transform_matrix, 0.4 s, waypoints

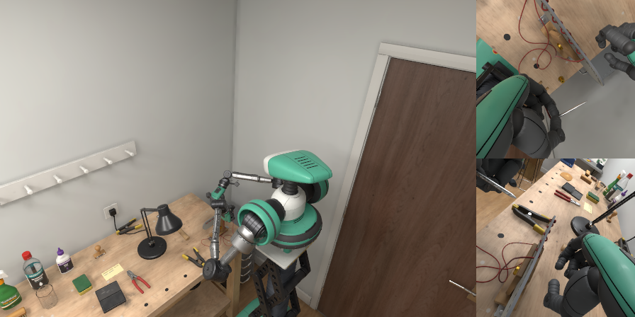R 480 5 161, -17 9 -98, 2 100 9, 6, tips 17 32 106, 18 63 108, 6 43 74, -10 40 66, -22 39 59. L 340 13 244, 4 -95 -32, -15 -32 94, 0, tips 17 -39 106, 19 -52 108, 7 -45 63, -10 -43 56, -22 -42 51. Base. Camera -566 968 1406, 58 -62 -52, -72 -70 3
right matrix: -0.986 0.024 -0.167 0.480 0.008 0.996 0.091 0.005 0.168 0.089 -0.982 0.161; gripper: 0.006; thumb: 0.017 0.032 0.106; index: 0.018 0.063 0.108; middle: 0.006 0.043 0.074; ring: -0.010 0.040 0.066; little: -0.022 0.039 0.059
left matrix: 0.988 -0.145 0.041 0.340 -0.007 -0.319 -0.948 0.013 0.151 0.936 -0.317 0.244; gripper: 0.000; thumb: 0.017 -0.039 0.106; index: 0.019 -0.052 0.108; middle: 0.007 -0.045 0.063; ring: -0.010 -0.043 0.056; little: -0.022 -0.042 0.051
base: 0.000 0.000 0.000

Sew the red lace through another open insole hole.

right matrix: -0.986 0.011 -0.168 0.459 -0.004 0.996 0.090 0.009 0.168 0.089 -0.982 0.158; index: 0.017 0.063 0.108; little: -0.021 0.039 0.059
left matrix: 0.988 -0.005 0.154 0.350 0.141 -0.377 -0.915 0.001 0.063 0.926 -0.372 0.162; thumb: 0.019 -0.054 0.098; index: 0.023 -0.035 0.093
